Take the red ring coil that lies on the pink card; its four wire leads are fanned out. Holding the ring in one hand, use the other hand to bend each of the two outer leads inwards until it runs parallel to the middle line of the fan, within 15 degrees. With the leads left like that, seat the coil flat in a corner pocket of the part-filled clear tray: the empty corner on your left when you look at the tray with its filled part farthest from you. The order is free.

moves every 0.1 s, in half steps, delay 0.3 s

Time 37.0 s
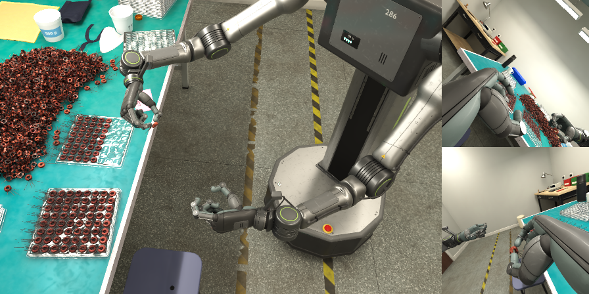C550 R452730465566552445446482418008t520536629i522570630m507553577r488550568l474549562e501714561 L491731405433502574574504567025t520474628i520414629m507448588r488452579l474453571e621738425

R554482390487526461500 L449496551508504503500
R554484398486524464500 L458496546
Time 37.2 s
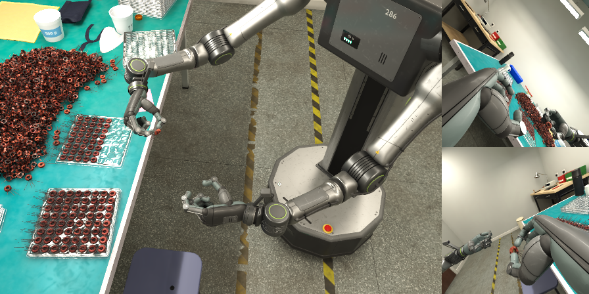C550 R457727453567539437437487424008t520536629i522570630m507553577r488550568l474549562e505719555 L484731412436497577577502564025t520474628i520414629m507448588r488452579l474453571e613734428

R550488409489522470500 L465494539
R545492422492518473500 L471496534
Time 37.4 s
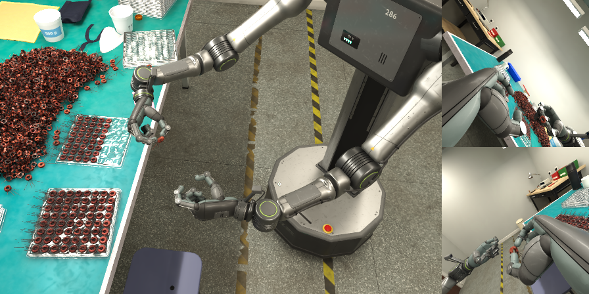C550 R460726443567529431430491429008t520536629i522570630m507553577r488550568l474549562e509723551 L479731416437494578578501563025t520474628i520414629m507448588r488452579l474453571e609732430

R539494438 L479496527
R532496452 L485496522
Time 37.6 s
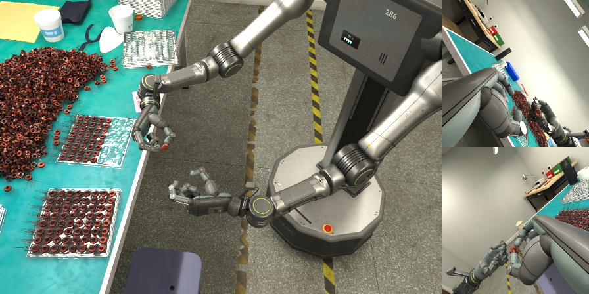C550 R464724436565521426426496433008t521536629i522570630m507553577r488550568l474549562e514726547 L476731419438493578578500563025t520474628i520414629m507448588r488452579l474453571e606730431

R524496470 L494496514
hold
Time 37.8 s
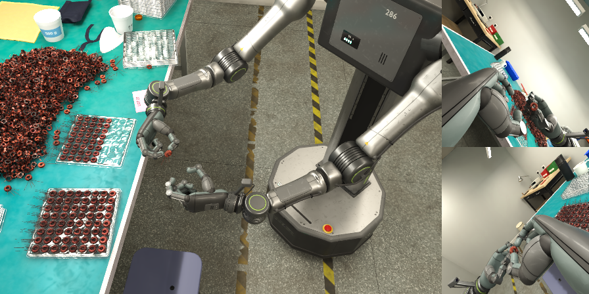C550 R467724430563515424423499437008t520536629i522570630m507553577r488550568l474549562e517729543 L473730422438493578578500563025t520474628i520414629m507448588r488452579l474453571e604729433

hold
hold
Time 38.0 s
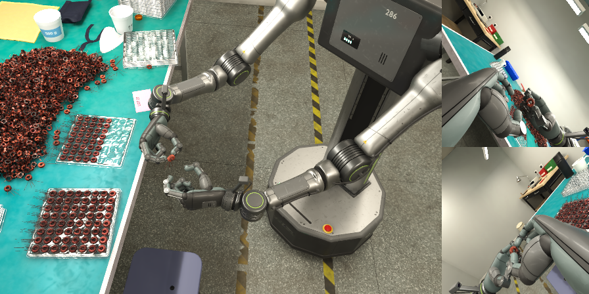C550 R469724427562514423422500437008t520536629i522570630m507553577r488550568l474549562e519729541 L472731423437493578578500563025t520474628i520414629m507448588r488452579l474453571e603729433

hold
hold
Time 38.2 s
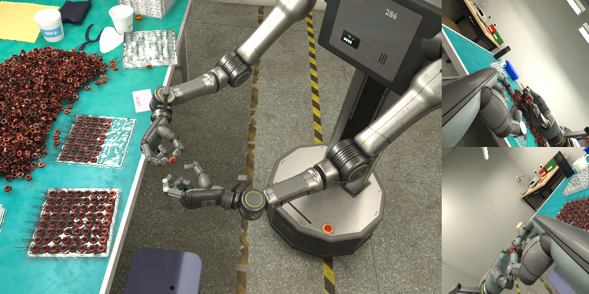C550 R470724426562514423422500437008t520536629i522570630m507553577r488550568l474549562e519729541 L472730424437493578578500563025t520474628i520414629m507448588r488452579l474453571e603729434

Rt500505497
hold
L507494502
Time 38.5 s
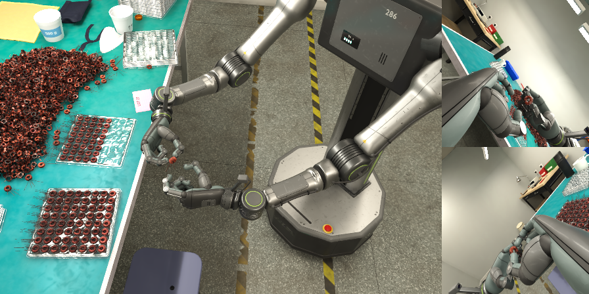C550 R470724426562514423422500437008t520536629i522570630m507553577r488550568l474549562e519729541 L472730424437493578578500563025t520474628i520414629m507448588r488452579l474453571e603729434

hold
hold
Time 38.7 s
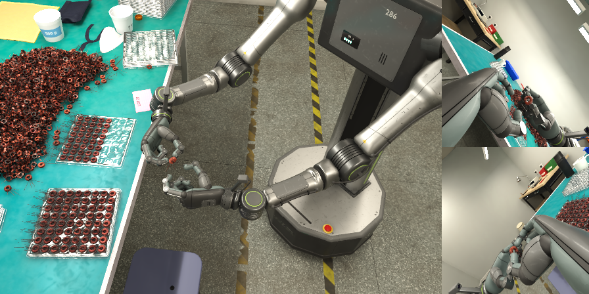C550 R470724426562514423422500437008t520536628i522571630m507553577r488550568l474549562e519729541 L472730424437493578578500563025t520474628i520414629m507448588r488452579l474453571e603729434

hold
L503496503
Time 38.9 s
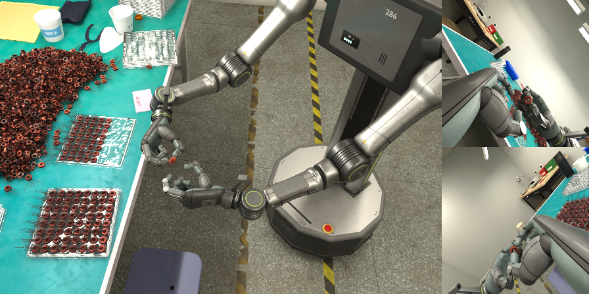C550 R470724426562514423422500437008t520536628i522571630m507553577r488550568l474549562e519729541 L472730424437493578578500563025t520474628i520414629m507448588r488452579l474453571e603729434

L494496514499498499500
L483494529497496497500
L478492536
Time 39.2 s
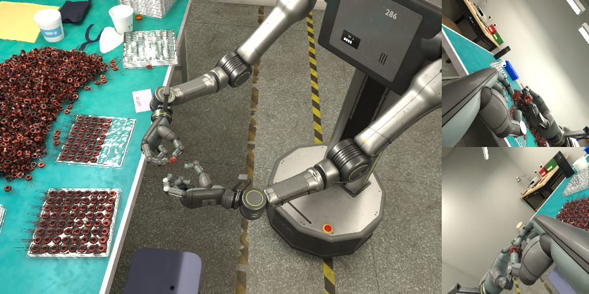C550 R470724426562514423422500437008t520536628i522571630m507553577r488550568l474549562e519729541 L472730424437493578578500563025t520474628i520414629m507448588r488452579l474453571e604729434

L480494531499496499500
L487494522
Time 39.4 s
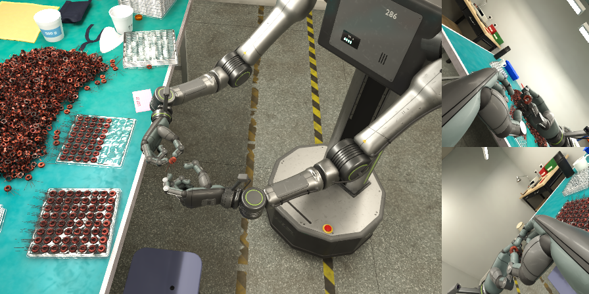C550 R470724426562514423422500437008t520536628i522571630m507553577r488550568l474549562e519729541 L471730425437494577577500563025t520474628i520414629m507448588r488452579l474453571e603729435

hold
L500496503
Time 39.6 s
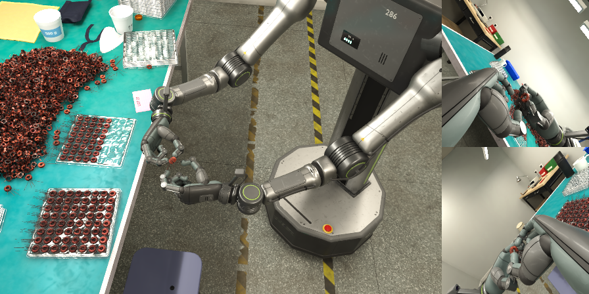C550 R470724426562514423422500437008t520536628i522571630m507553577r488550568l474549562e519729541 L469730428436495577577500564025t520474628i520414629m507448588r488452579l474453571e602729437

Lt500498500i500501500
Lt500495500i500505501
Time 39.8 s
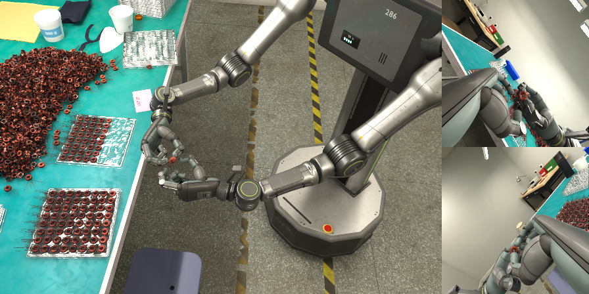C550 R470724426562514423422500437008t520536628i522571630m507553577r488550568l474549562e519729541 L468730429436495576576500564025t520474628i520414629m507448588r488452579l474453571e601729438

Lt501491500i501508501
Lt501489500i501510500
Lt499502499i500501499
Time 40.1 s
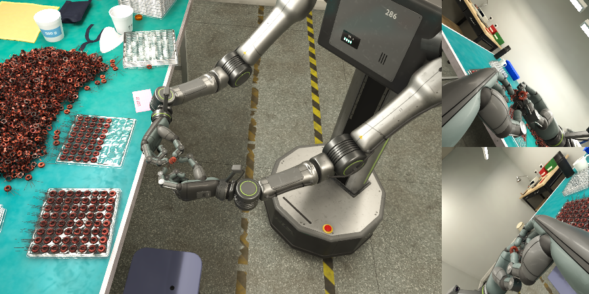C550 R470724426562514423422500437008t520536628i522571630m507553577r488550568l474549562e519729541 L468730429435495576576500565024t520473628i520415629m507448588r488452579l474453571e601729438

Lt499504499i500499498m500500498r500500498l501500498
Li500498499m500500496r501500496l501500497
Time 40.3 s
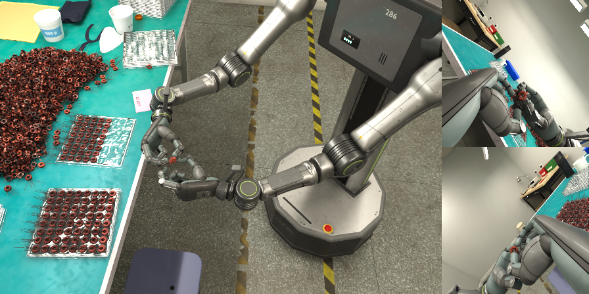C550 R470724426562514423422500437008t520536628i522571630m507553577r488550568l474549562e519729541 L468730429435495576576500565019t520470628i520418630m507448588r488452579l474453571e601729438

Lt500499500i500503500
Lt501500500i500500501m500500502r500500502l500500502
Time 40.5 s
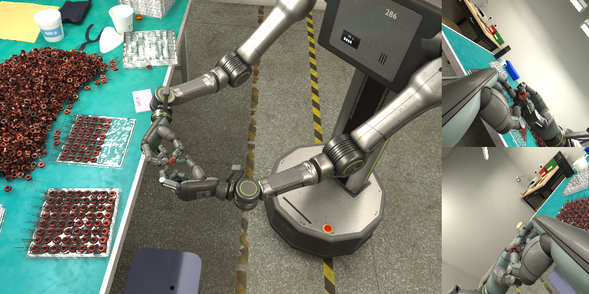C550 R470724426562514423422500437008t520536628i522571630m507553577r488550568l474549562e519729541 L468730429435495576576500565012t521465628i521422630m507448588r488452579l474453571e601729438

Lt501497501i500503501
L504498502t501494500i501506500
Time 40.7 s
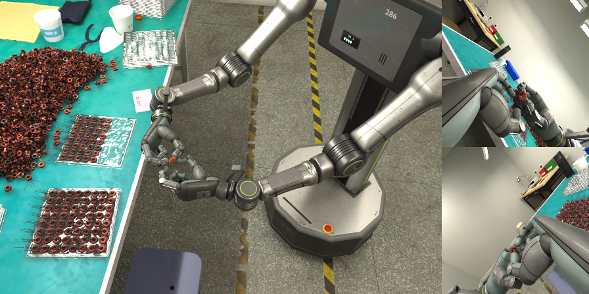C550 R470724426562514423422500437008t520536628i522571630m507553577r488550568l474549562e519729541 L468730429435495576576500565018t520470628i521420629m507448585r488452576l475453568e601729438

L503500500t500491500i501510500
Lt500492500i500501500
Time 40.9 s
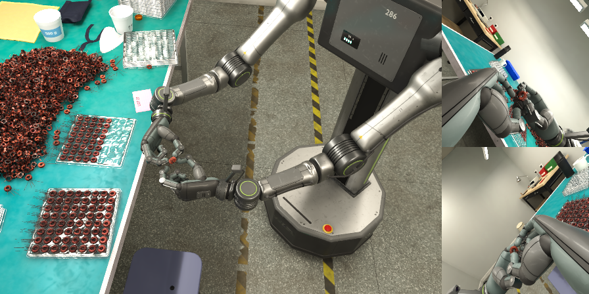C550 R470724426562514423422500437008t520536628i522571630m507553577r488550568l474549562e519729541 L468730429435495576576500565016t520469628i521421629m507448586r488453577l475454569e601729438

L503500500t500501499i500500499m500500499r500500499l501500499
Rt501504499 L501498501i500500498m500500496r500500496l501500497
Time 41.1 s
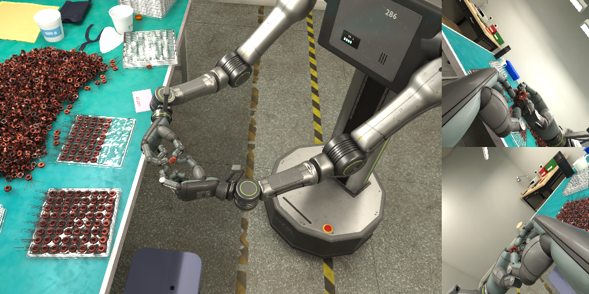C550 R470724426562514423422500437008t520536628i522571630m507553577r488550568l474549562e519729541 L468730429435495576576500565011t521466628i521425630m507448588r488452579l474453571e601728438

L503498503t500501499i500503499
L503498503m500500496r500500496l501500497
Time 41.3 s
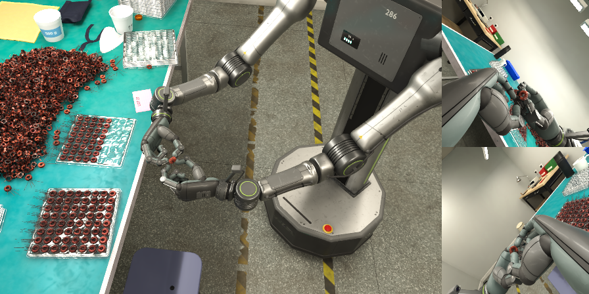C550 R470724426562514423422500437007t520537628i522571630m507553577r488550568l474549562e519729541 L468730429436495576576500565006t521461629i521427630m507448588r488452579l474453571e601728438

L503498503i500502500m500500496r500500497l501499497
Lt500498499i500502499m500500496r500499497
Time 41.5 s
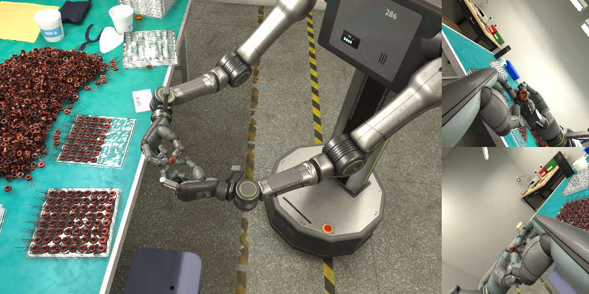C550 R470724426562514423422500437007t520537628i522571630m507553577r488550568l474549562e519729541 L468730429435495576576500565009t521464627i521427629m507448585r488452576l475453569e601728438

Lt500497499m500500497r500499497l500499498
Li500502500m500499498l500499498
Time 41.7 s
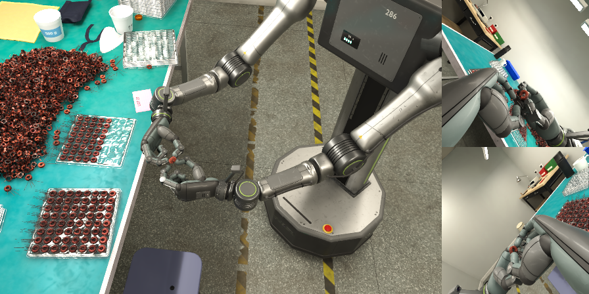C550 R470724426562514423422500437007t520536628i522571630m507553577r488550568l474549562e519729541 L468730430435495576576500565007t521463627i521428629m507448584r488453575l475453568e600728438

Lr500499498
Lt499499500
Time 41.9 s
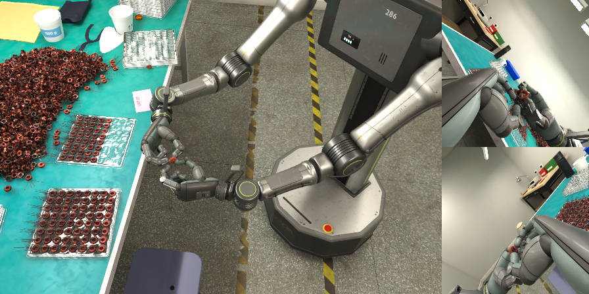C550 R470724426562514423422500437007t520536628i522571630m507553577r488550568l474549562e519729541 L467731430435495576576500565006t521463627i522429629m507448581r488452573l475453566e600728438

Lm500500501r500499500
Ll500501501
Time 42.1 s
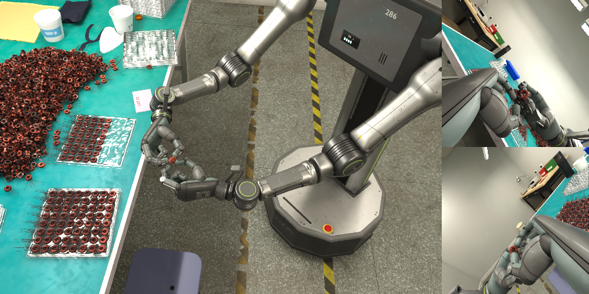C550 R470724426562514423422500437007t520536628i522571630m507553577r488550568l474549562e519729541 L467731430435495576576500565005t521462627i522430628m507448580r488452571l475452565e600728438

hold
L503498500m500500501r500500501
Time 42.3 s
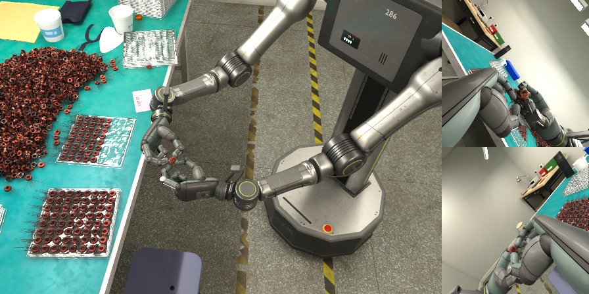C550 R470724426562514423422500437007t520536628i522571630m507553577r488550568l474549562e519729541 L467731430435495576576500565005t521461627i522431629m507447579r488451571l475452564e600728438

hold
L501498501
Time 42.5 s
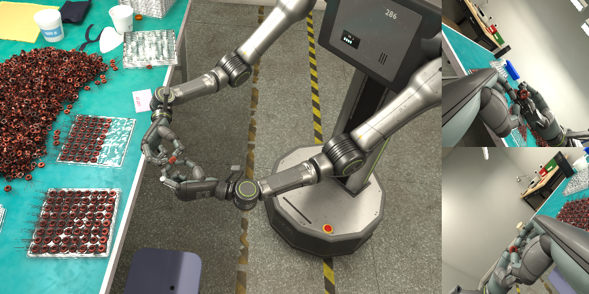C550 R470724426562514423422500437007t520536628i522571630m507553577r488550568l474549562e519729541 L467731430435495576576500565005t521461627i522430629m507448580r488451571l474452565e600728438

hold
L503498503
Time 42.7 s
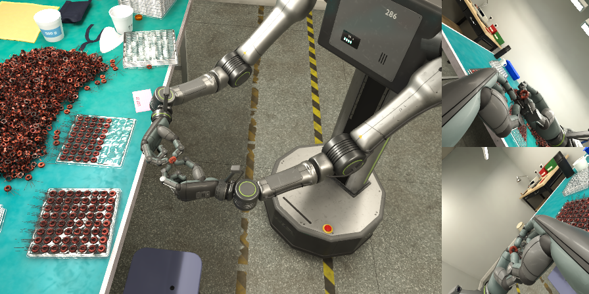C550 R470724426562514423422500437007t520536628i522571630m507553577r488550568l474549562e519729541 L467731430435495576576500565004t521461627i522431629m508448580r489451572l474452565e600728438

L503498503
hold
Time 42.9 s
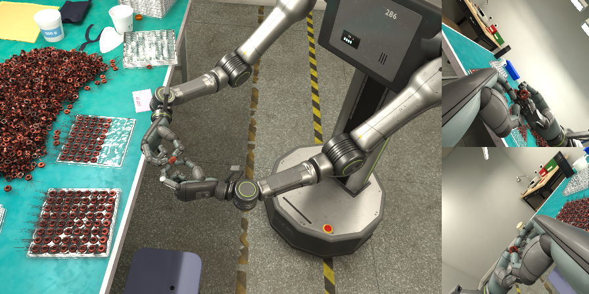C550 R470724426562514423422500437007t520536628i522571630m507553577r488550568l474549562e519729541 L467731430435495576576500565004t521461627i522431629m508448580r489451572l474452565e600728438

hold
Lt500498500i500502500
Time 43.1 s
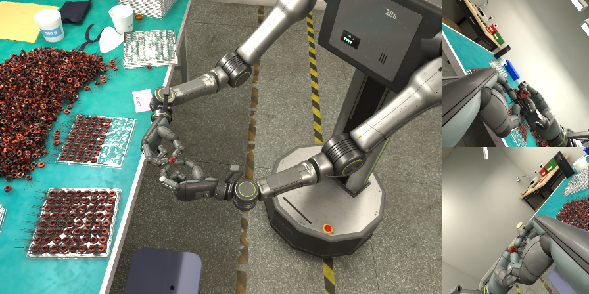C550 R470724426562514423422500437008t520536628i522571630m507553577r488550568l474549562e519729541 L467731430435495576576500565004t521461627i522431629m508448580r489451572l474452565e600728438

hold
hold
